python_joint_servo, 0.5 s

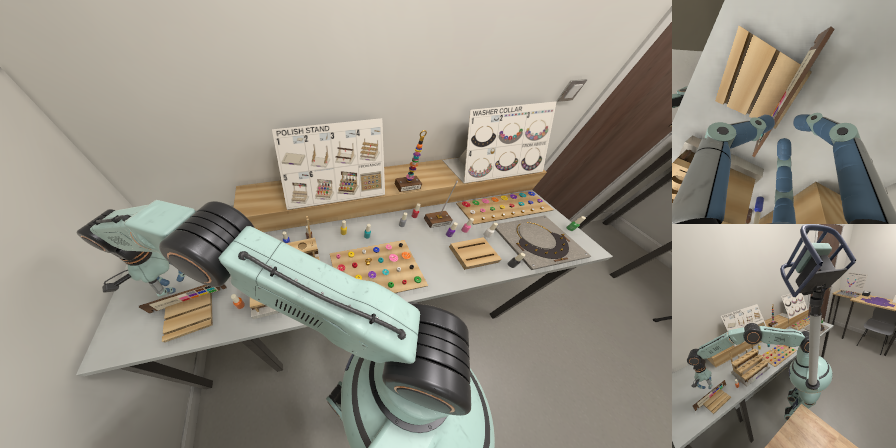R joints -27 61 48 -3 66 50, 602 309 921, 0 0 -100, 93 -38 0, 26, tips 0 -21 147, 19 11 147, -18 11 147. Torso joints 307. Base. Head -43 49. Camera 27 157 1557, 48 -45 -75, -68 -73 0
arm.servo_j([-0.467, 1.058, 0.841, -0.044, 1.157, 0.869])
arm.gripper.move(0.026)
arm.move_thumb(0.000, -0.021, 0.147)
arm.move_index(0.019, 0.011, 0.147)
arm.move_middle(-0.018, 0.011, 0.147)
torso.move(0.307)
base.move(0.000, 0.000, 0.000)
head.move(-0.751, 0.851)

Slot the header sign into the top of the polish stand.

arm.servo_j([-0.468, 1.074, 0.844, -0.044, 1.134, 0.870])
arm.gripper.move(0.027)
arm.move_index(0.019, 0.010, 0.147)
head.move(-0.749, 0.851)
